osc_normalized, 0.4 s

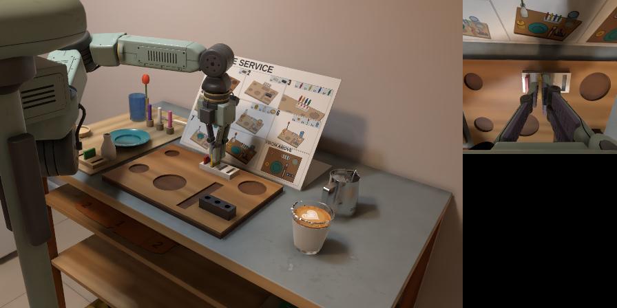R 640 -86 66, 4 0 -100, 0 -100 0, 6. Base. Camera -167 -689 546, 74 51 -43, 59 -81 6

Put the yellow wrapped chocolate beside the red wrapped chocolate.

[0.005, 0.004, -0.025, 0.000, 0.039, 0.000, 0.90, 0.000, 0.000, 0.000]
